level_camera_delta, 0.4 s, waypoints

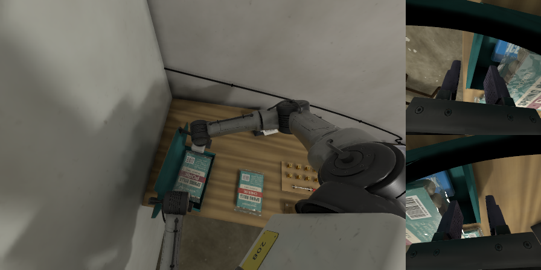R -10 782 286, 0 100 1, 28 -1 96, 38. L -85 784 34, 0 100 -1, 28 1 96, 39. Base. Head -49 66. Camera 917, 0 91 41, 100 0 0

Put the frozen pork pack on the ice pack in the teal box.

R490544500499499500501 L493544505501500500501 B500500500
